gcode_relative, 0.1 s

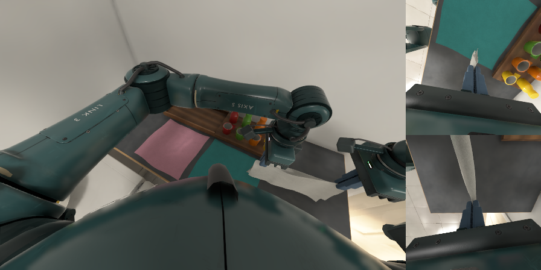R 264 -355 161, 2 -2 -100, 98 -19 2, 2. L 312 -157 160, 0 0 -100, 98 -19 0, 2. Base. Head 6 52. Camera 104 7 529, 62 6 -78, 10 -99 0

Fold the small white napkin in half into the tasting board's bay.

T1 G91 G1 X3.3 Y7.4 Z0.0 A0.0 B0.0 C0.0 S3.0
T2 G91 G1 X4.9 Y7.6 Z0.0 A-0.4 B-0.6 C-0.5 S3.3
